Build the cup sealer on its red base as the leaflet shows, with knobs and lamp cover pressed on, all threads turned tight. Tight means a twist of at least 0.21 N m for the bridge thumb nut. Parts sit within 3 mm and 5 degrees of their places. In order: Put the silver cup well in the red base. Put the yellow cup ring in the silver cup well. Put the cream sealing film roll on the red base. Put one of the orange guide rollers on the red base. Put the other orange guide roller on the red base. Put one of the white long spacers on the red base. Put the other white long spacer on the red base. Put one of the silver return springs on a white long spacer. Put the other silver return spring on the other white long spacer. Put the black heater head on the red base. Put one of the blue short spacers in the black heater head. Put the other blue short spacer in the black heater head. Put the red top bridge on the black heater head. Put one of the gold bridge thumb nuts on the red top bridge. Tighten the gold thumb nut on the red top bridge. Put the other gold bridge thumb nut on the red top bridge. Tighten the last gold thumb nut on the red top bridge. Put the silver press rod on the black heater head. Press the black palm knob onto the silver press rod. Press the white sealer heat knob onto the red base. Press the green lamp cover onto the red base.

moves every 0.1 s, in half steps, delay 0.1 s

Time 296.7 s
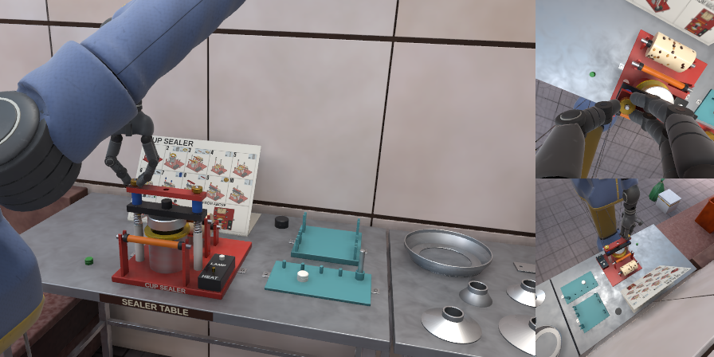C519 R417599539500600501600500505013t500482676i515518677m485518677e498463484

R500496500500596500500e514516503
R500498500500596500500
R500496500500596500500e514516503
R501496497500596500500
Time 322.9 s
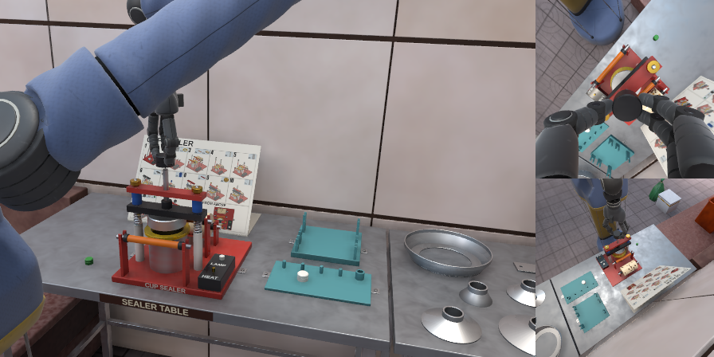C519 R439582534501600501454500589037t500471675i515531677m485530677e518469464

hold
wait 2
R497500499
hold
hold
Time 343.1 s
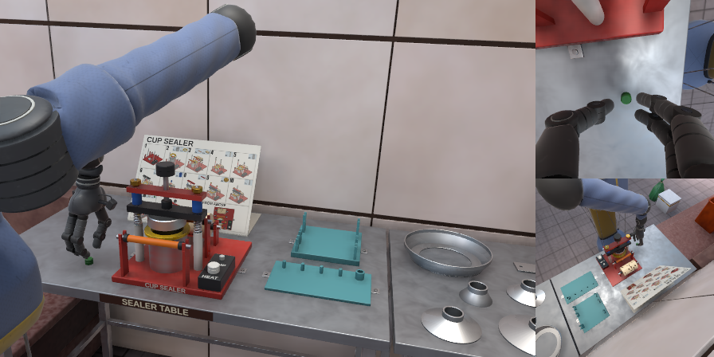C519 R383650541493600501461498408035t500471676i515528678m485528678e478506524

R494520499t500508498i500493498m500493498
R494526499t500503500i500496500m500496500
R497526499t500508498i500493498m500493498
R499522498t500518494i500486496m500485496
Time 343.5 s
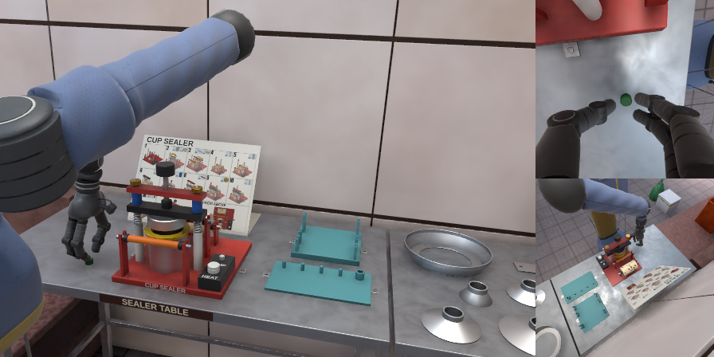C519 R382654541493600501461498408026t500475676i515524677m485524677e478509525

R499514498t500503499i500497499m500497499
Rt500495503i500504502m500504502
Rt500489504i500508503m500509503
Rt500492503
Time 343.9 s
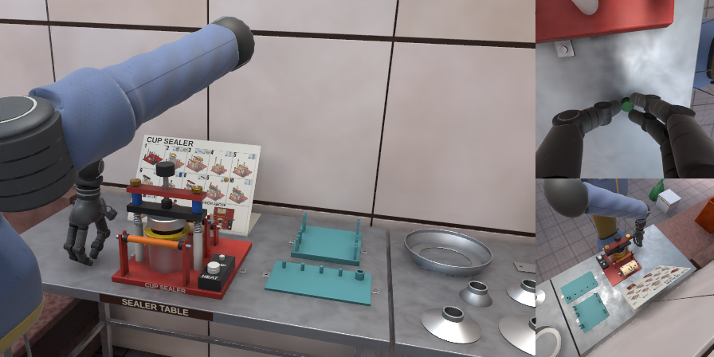C519 R382658540493600501461498408015t500481674i515519676m485518676e477512526

R497500499t500497501i500502501m500502501
Rt500504500i500496500m500495500
Ri500495500
Rt500505500i500494500m500494500
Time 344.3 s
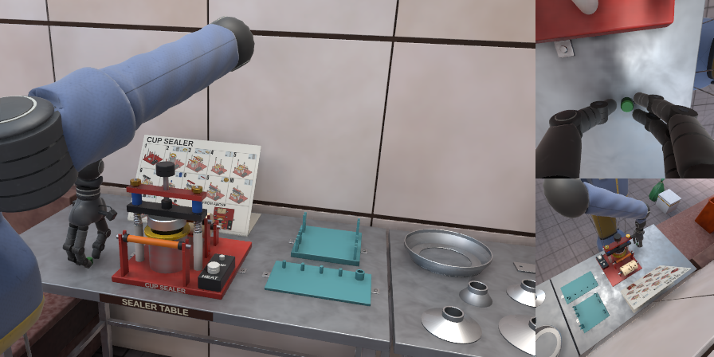C519 R382658541493600501461498408025t500476677i515523678m485524679e477512526

Rt500505500i500495500m500494500
Rt500505500i500495500m500494500
Rt500505500i500495500m500494500
Rt500499500i500495500m500499500
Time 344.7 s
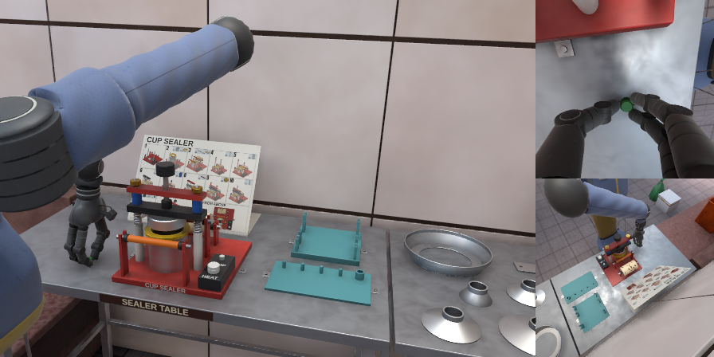C519 R382658541493600501461498408013t500481677i515518678m485517679e477512526

Rt500503499i500498499m500497499
Rt500507497i500496498m500494497
R499500498t500511496i500494497m500492497
R499496498t500511496i500493497m500492497
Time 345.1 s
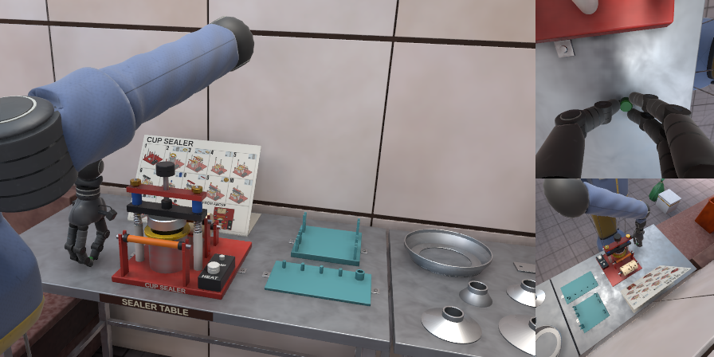C519 R382658541493600501461498408011t500481677i515516678m485515679e477512526

R499482498
R497462499e504472491
R496432498m500492497e507448481
R496404498e512432471
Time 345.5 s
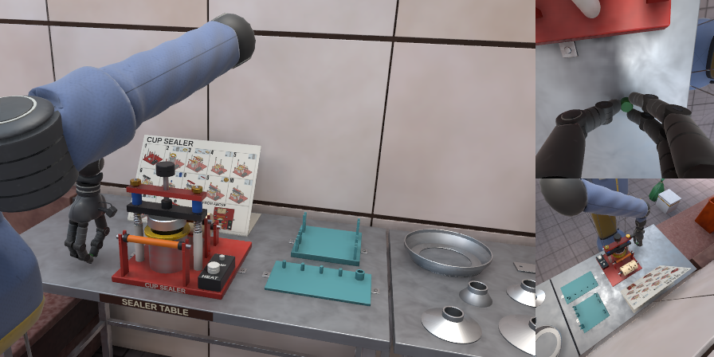C519 R382654541493600501461498408010t500483676i515516678m485515678e478509525

R499392498e517428463
R497390499e513428461
R496392498e513434461
R497392499e512434459
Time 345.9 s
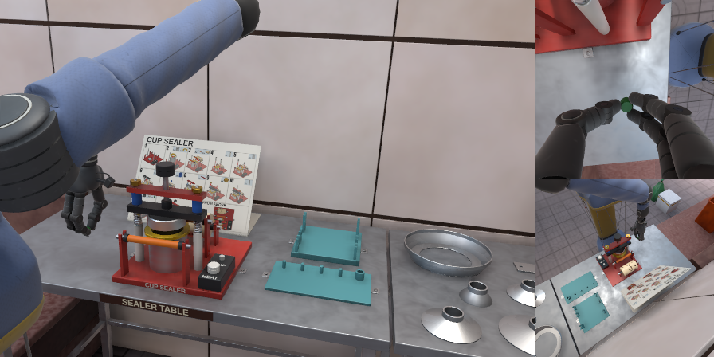C519 R382632540492600502462499408010t500483676i515516678m485515678e480493517

R500392500e510434456
R504392500e517438452
R515394498e525444446
R526398496e531448440
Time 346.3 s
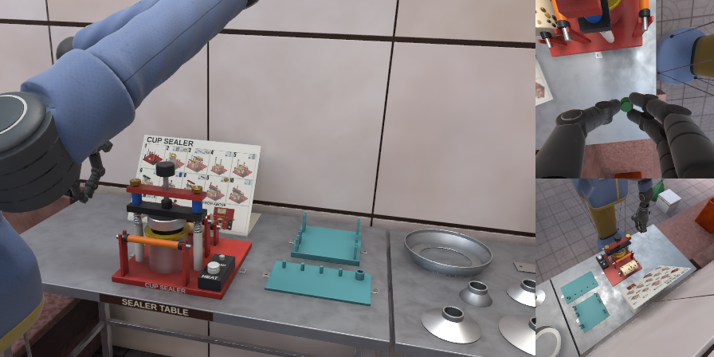C519 R383608540493600501461499408010t500483676i515516678m485515678e483477507

R541406493e537454434
R554412492e548464430
R569424490e557476426
R582440488e563484423
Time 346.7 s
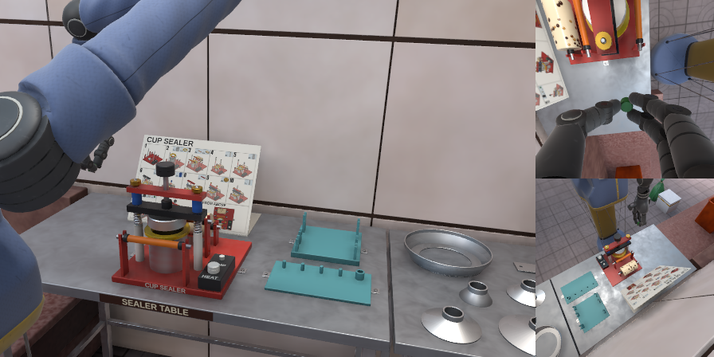C519 R392587539492600502462498408010t500483676i515516678m485515678e492466492

R590456486e566496425
R596468487e567506427
R600480487e566514428
R602490486e562520430
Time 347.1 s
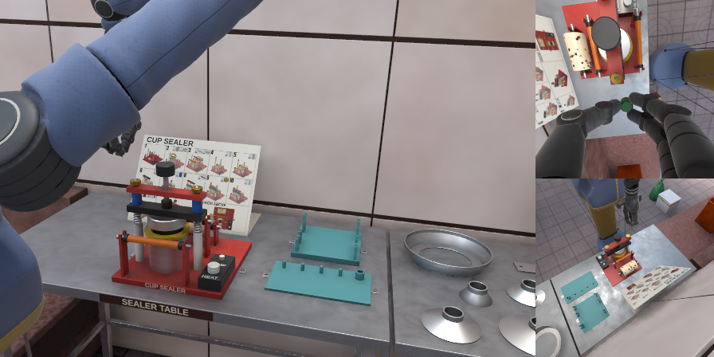C519 R413577537492600501462498408010t500483676i515516678m485515678e507465474

R602494486e559522432
R602498486e557526433
R602502486e554530435
R602510486e552534439
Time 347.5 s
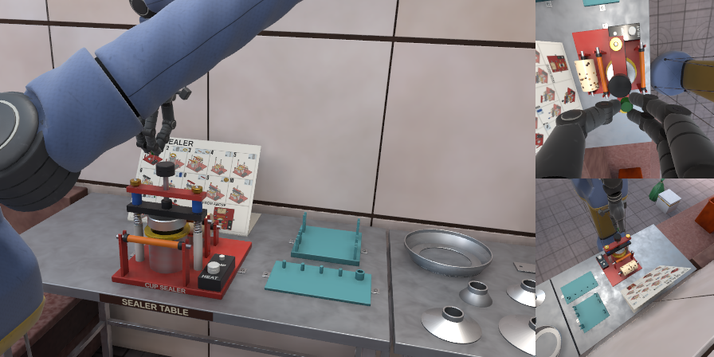C519 R436575534492600501462498408010t500483676i515516678m485515678e521469458

R600522487e549538446
R596534487e546544452
R587552488e542550462
R575568491e537554472
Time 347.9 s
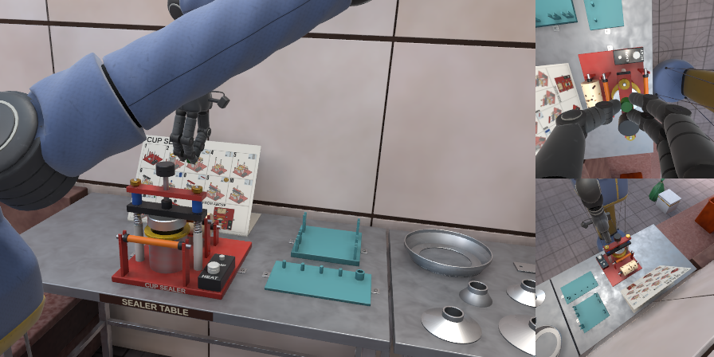C519 R459580531492600501462498408010t500483676i515516678m485515678e532478445

R560582493e533556484
R545592493e527556495
R527600495e523556507
R516602495e519552512
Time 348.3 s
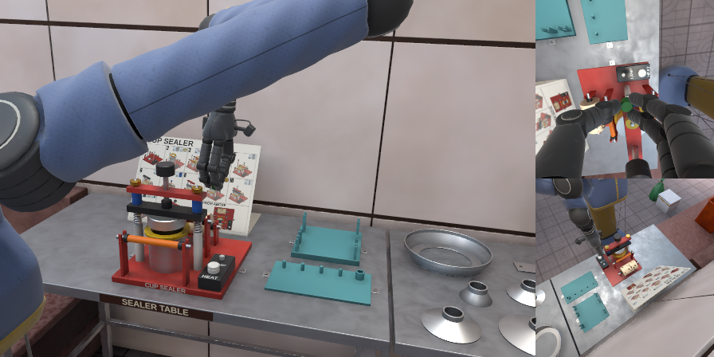C519 R474601530492600501462498408010t500483676i515516678m485515678e540492442

R506604499e514550519
R501604497e512550523
R498604497e510550527
R499598498
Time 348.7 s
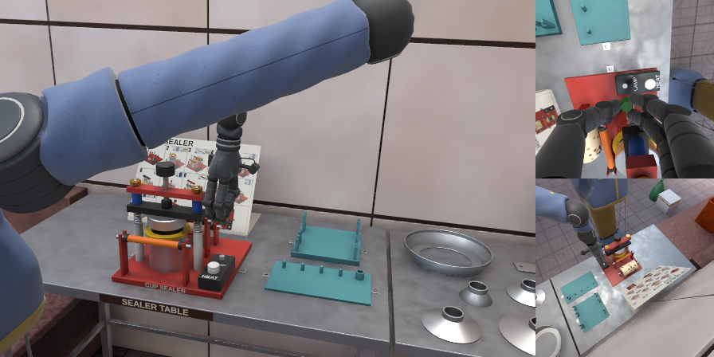C519 R476622530493600500462498408010t500483676i515516678m485515678e542499447

R499574498e513556513
R497544499e514554503
R497518499e511536498
hold
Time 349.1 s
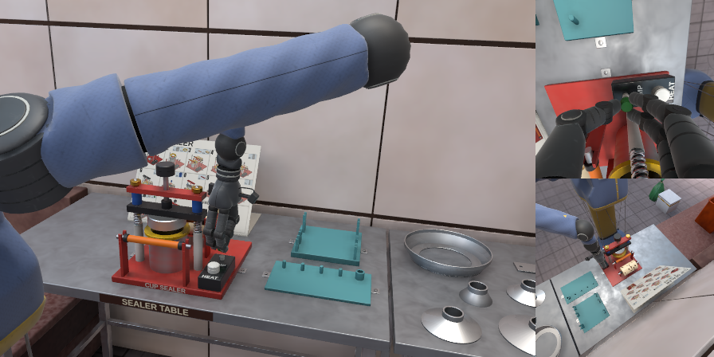C519 R476639530493600501462498408010t500483676i515516678m485515678e543510451

hold
hold
R499506498499500498500
R501514497e503524505
